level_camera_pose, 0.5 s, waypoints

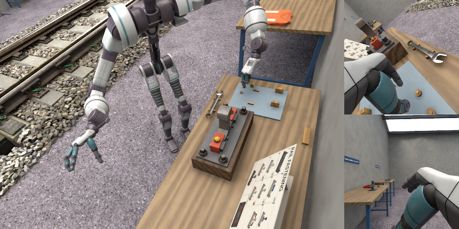R -562 837 556, 15 60 -79, -61 -57 -55, 119, tips 21 -14 152, 30 130 154, 6 130 155. L 345 1009 1204, 0 100 -7, 60 6 80, 22, tips 21 -28 153, 22 -88 155, 9 -54 93. Base. Camera 1112, -12 71 69, 99 17 0
R359709389515560421439443445119t500500500i500500500m500500500 L586752551500600493560506580022t500500500i500500500m500500500 B500500500

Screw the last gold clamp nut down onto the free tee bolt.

L601761563500600500546500589023i499500500
